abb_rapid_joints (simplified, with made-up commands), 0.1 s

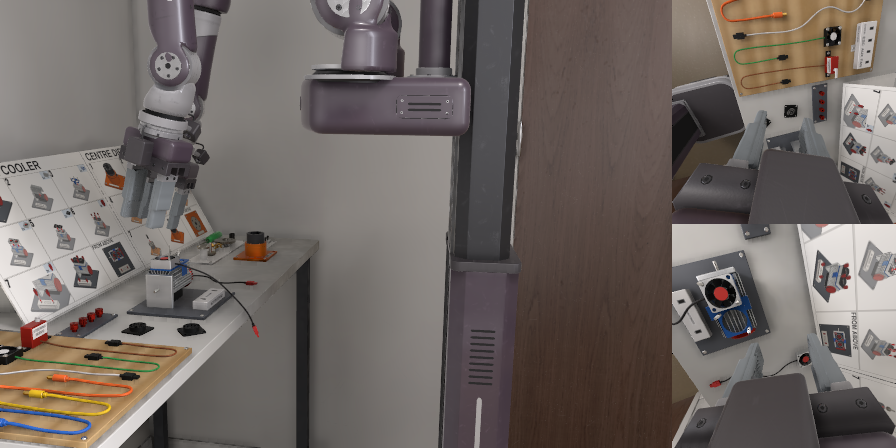R joints -12 41 43 84 -2 -5 -68, 469 -101 915, 27 6 -96, 95 -14 26, 56. L joints 3 26 40 117 2 -17 63, 369 207 978, 25 2 -97, 90 -38 22, 42. Torso joints 865. Base. Camera -41 1166 1159, 12 -97 -19, -99 -12 1
T_ROB_R: MoveAbsJ [-12.1,41.4,42.8,84.4,-1.8,-4.9,-68.5], v10, fine, tool0;
T_ROB_R: g_MoveTo 56.0;
T_ROB_L: MoveAbsJ [2.9,25.6,39.5,117.0,1.7,-16.6,63.5], v10, fine, tool0;
T_ROB_L: g_MoveTo 42.0;
Set_torso [865.0];
Set_base [0.0,0.0,0.0];

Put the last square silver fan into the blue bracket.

T_ROB_R: MoveAbsJ [-4.7,42.1,43.5,82.4,1.9,-7.8,-76.9], v400, fine, tool0;
T_ROB_L: MoveAbsJ [-0.2,27.4,39.5,114.8,0.9,-17.0,58.2], v150, fine, tool0;
Set_base [-0.1,-0.1,0.0];
